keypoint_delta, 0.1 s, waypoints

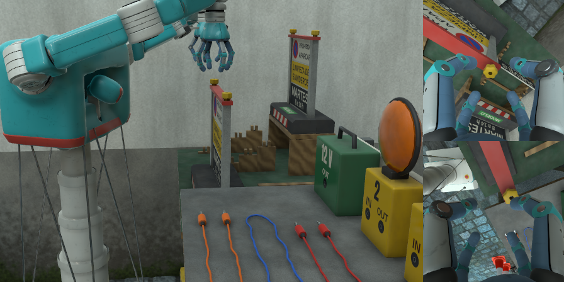R 10 131 1369, 0 100 0, 44 0 -90, 60, tips 0 -37 123, 37 0 123, 0 37 123, -37 0 123. L -19 130 1676, 0 100 0, -100 0 7, 59, tips 0 36 123, 37 0 123, 0 -36 123, -37 0 123. Base. Camera 1300, 0 25 97, 100 0 0

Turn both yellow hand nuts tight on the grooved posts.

done
